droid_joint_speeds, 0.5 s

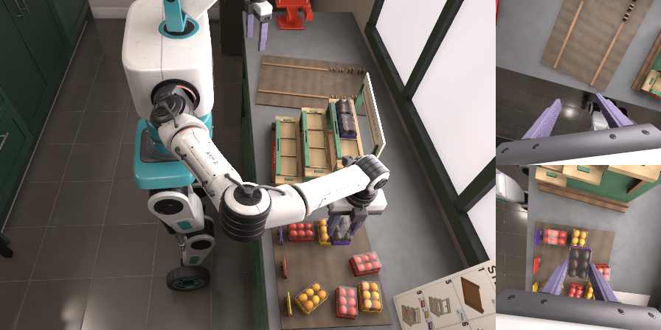R joints 113 68 -122 94 -82 80 118, 456 -430 956, 0 -1 -100, 100 -9 0, 50. L joints 91 82 -77 127 99 -101 66, 330 350 1030, 0 1 -100, 34 -94 0, 86. Torso joints 397. Base. Camera 117 -841 1816, 11 60 -79, 99 -13 4

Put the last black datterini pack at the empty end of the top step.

[0.08, -0.44, 0.23, 0.04, 0.21, 0.20, 0.53, 0.62, 0.00, 0.00, 0.00, 0.00, 0.00, 0.00, 0.00, 0.33, 0.000, 0.000, 0.000, 0.000]
